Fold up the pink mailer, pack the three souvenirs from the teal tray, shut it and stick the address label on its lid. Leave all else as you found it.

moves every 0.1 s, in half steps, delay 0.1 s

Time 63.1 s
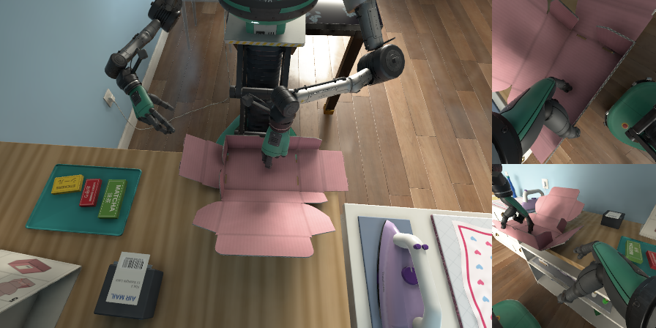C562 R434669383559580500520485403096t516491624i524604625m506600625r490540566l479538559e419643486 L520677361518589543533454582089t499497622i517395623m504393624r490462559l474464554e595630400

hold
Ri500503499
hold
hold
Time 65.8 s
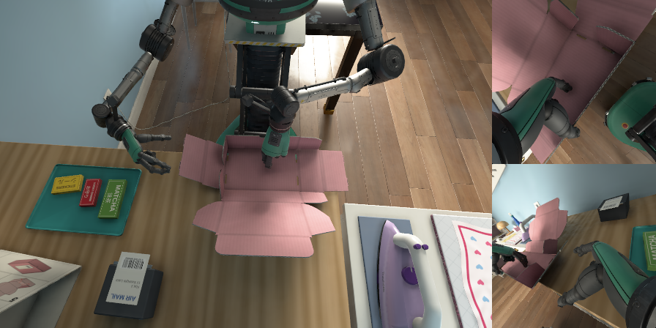C562 R436672347589544510512499401096t515488623i524605624m506606626r490540566l479539559e419645443 L520677361518589543533454582088t498497622i517395623m504393624r490462559l474464554e595630400

R513508417506502483500
R518506415503502491500
R522504416503502497500
R523504419
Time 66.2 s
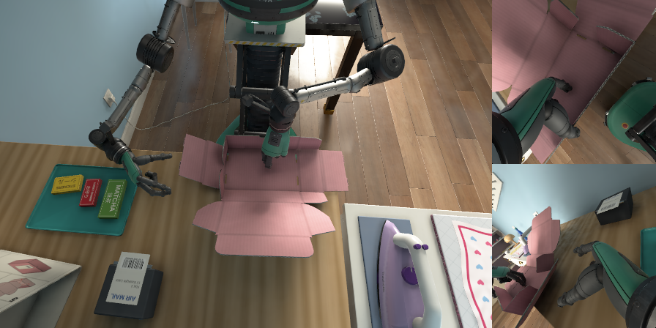C562 R440672332593535511512501401096t515488623i524605624m506606626r490540566l479539559e423640427 L520677361518589543533454582088t498497622i517395623m504393624r490462559l474464554e595630400

R516502444
R506502477
R499504496
R498502499500500500500
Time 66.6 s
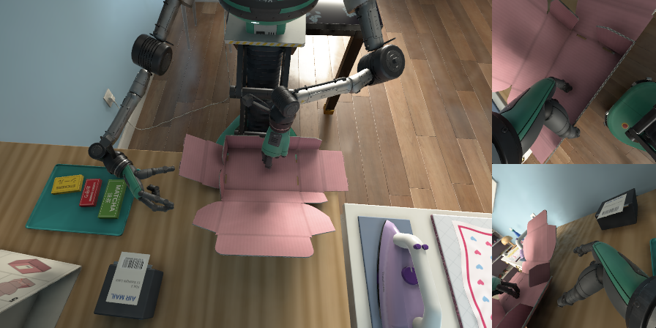C562 R442673323593535511511501401096t515488623i524605624m506606626r490540566l479539559e427630413 L520677361518589543533454582088t498497622i517395623m504393624r490462559l474464554e595630400

hold
hold
hold
hold
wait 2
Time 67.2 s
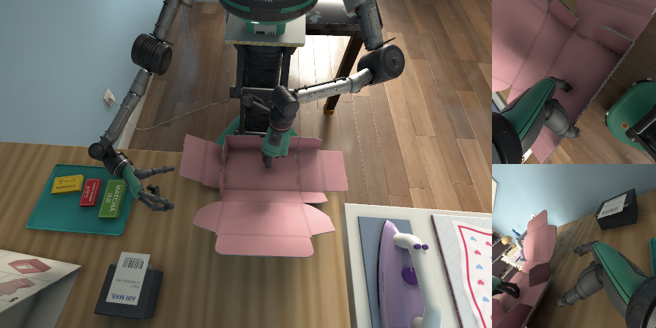C562 R442673323593535511511501401096t515488623i524605624m506606626r490540566l479539559e427630412 L520677361518589543533454582088t498497622i517395623m504393624r490462559l474464554e595630400

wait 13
R540514495502496501500
R579524494504492501500
R592528493504492501500
R585526494504494501500
